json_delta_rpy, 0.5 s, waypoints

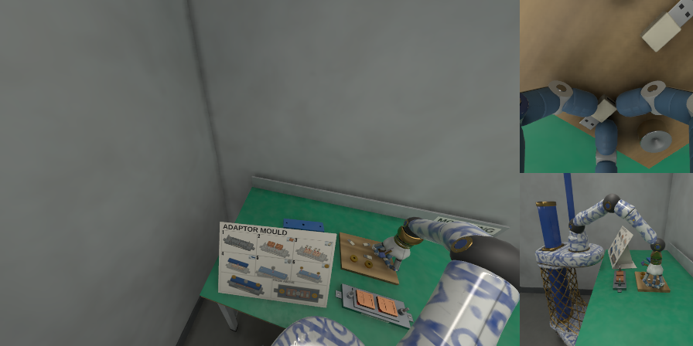R 597 -131 20, 0 1 -100, 93 37 1, 18, tips 0 -16 132, 15 9 132, -15 9 133. Base. Camera 16 192 813, 68 37 -63, 48 -88 0

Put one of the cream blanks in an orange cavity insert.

{"arm": {"grip": 0.09, "thumb": {"thumb_x": 0.0, "thumb_y": 1.4, "thumb_z": -1.0}, "index": {"index_x": -3.1, "index_y": -1.6, "index_z": -1.0}, "middle": {"middle_x": 3.0, "middle_y": -1.6, "middle_z": -2.0}}, "base": {"forward": 0.0, "left": -0.1, "turn_left": 0.0}}
